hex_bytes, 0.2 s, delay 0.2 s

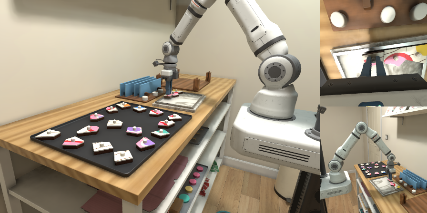R 55 270 1078, 0 100 -1, 44 1 90, 11. Base. Camera 1200, 1 31 95, 100 -4 0

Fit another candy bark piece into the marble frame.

80E814821800800800FF8800800800
